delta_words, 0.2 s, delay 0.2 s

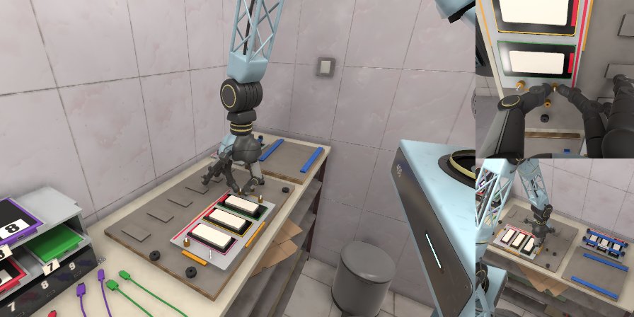R 11 397 624, 0 100 0, -85 0 52, 10, tips 0 -18 176, 30 111 168, 0 15 178, -30 111 168. Camera 447, 0 43 90, 100 -1 0

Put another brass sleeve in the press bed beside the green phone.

R right 0 open 3t500499500i500500500m500502500r500500500
